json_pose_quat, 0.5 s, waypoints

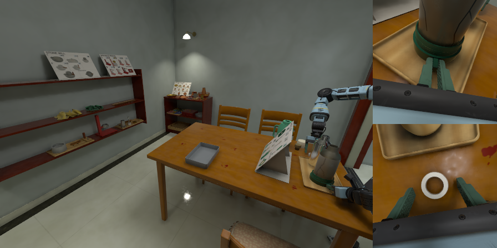R 359 -242 778, 14 37 -92, 94 -33 0, 82. L 479 131 774, 4 -88 -47, -100 -5 0, 11. Base. Camera 1183 913 1413, 13 -93 -36, -99 -13 -1
{"right": {"position": [0.359, -0.242, 0.778], "rotation": [0.115, -0.800, -0.565, -0.166], "gripper": 0.082}, "left": {"position": [0.479, 0.131, 0.774], "rotation": [0.356, 0.619, -0.591, 0.375], "gripper": 0.011}, "base": [0.000, 0.000, 0.000]}

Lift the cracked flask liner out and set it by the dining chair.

{"right": {"position": [0.355, -0.252, 0.955], "rotation": [0.115, -0.820, -0.530, -0.183], "gripper": 0.078}, "left": {"position": [0.480, 0.131, 0.774], "rotation": [0.355, 0.619, -0.591, 0.375], "gripper": 0.000}}
